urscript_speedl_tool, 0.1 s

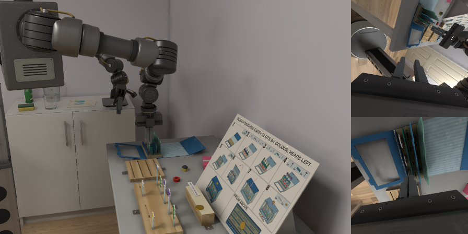R -107 531 1344, 0 100 0, 96 0 27, 2. L -269 463 1575, 10 56 -82, 32 -80 -51, 24. Base. Camera 602, 0 30 95, 100 -1 0

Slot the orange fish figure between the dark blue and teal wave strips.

speedl(in_tool([-0.009, -0.003, 0.010, 0.00, 0.00, 0.00]), a=5) # right
rq_move(255) # right
speedl(in_tool([0.000, 0.000, 0.000, 0.00, 0.00, 0.00]), a=5) # left
rq_move(199) # left
set_base([0.000, 0.000, 0.00])
